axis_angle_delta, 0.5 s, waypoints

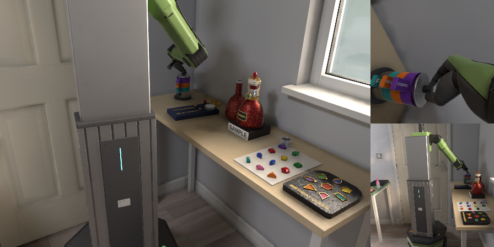R 502 -492 918, 18 -67 -72, 97 22 3, 7, tips 15 31 124, 16 62 126, 7 45 63, -11 43 56. Base. Camera -1144 154 1378, 85 -34 -41, -37 -93 2

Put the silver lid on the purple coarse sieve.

position: 0.0 0.2 -0.8; rotation: 0.01 0.00 1.00 1.0; gripper: 0.6; thumb: 0.0 -0.1 0.0; index: 0.0 0.1 0.0; middle: 0.0 0.0 0.0; ring: 0.0 0.0 0.0
base: 0.0 0.0 0.0
